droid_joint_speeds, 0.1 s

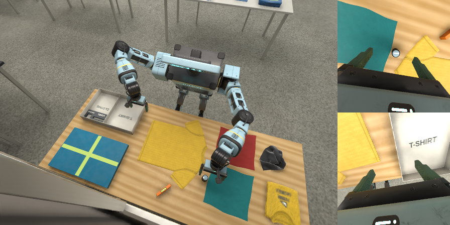R joints 6 130 36 116 123 -77 44, 443 -303 168, 0 0 -100, 0 -100 0, 110. L joints 129 24 -80 49 79 -90 23, 731 267 136, 25 1 -97, 0 -100 -1, 110. Torso joints 305. Base. Camera 997 124 1136, -51 -19 -84, -32 95 -2

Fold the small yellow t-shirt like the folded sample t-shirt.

[0.02, -0.03, -0.01, 0.01, -0.01, -0.01, -0.01, 0.00, 0.01, 0.00, 0.00, 0.03, 0.00, -0.01, 0.03, 0.00, 0.000, 0.012, -0.078, 0.00]
